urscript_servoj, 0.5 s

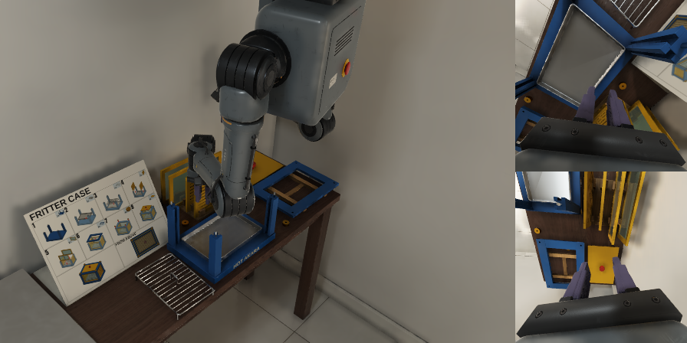R joints -10 -2 11 118 -1 -107 79, 360 -310 319, 0 0 -100, 100 0 0, 42. L joints -1 2 -42 86 -22 -85 -15, 297 -21 173, -2 0 -100, 98 19 -2, 24. Torso joints 775. Base. Camera -373 1105 1195, 32 -76 -57, -90 -44 7
servoj([-0.1711, -0.0374, 0.1980, 2.0516, -0.0155, -1.8744, 1.3848]) # right
rq_move(142) # right
servoj([-0.0097, 0.0331, -0.7354, 1.5019, -0.3820, -1.4778, -0.2676]) # left
rq_move(189) # left
set_torso([0.775])
set_base([0.000, 0.000, 0.0000])

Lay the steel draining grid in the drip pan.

servoj([-0.1721, -0.0365, 0.1967, 2.0524, -0.0158, -1.8738, 1.3863]) # right
servoj([-0.2693, 0.1460, -0.4718, 1.8371, -0.1010, -1.5327, 0.0629]) # left
rq_move(170) # left
